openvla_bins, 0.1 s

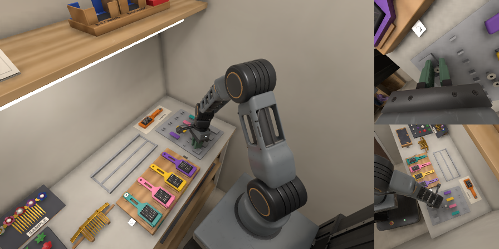R 46 96 901, -15 81 57, -44 -57 70, 14. Base. Camera 759, 1 -68 -73

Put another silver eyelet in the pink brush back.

127 120 119 128 129 129 0 128 128 128
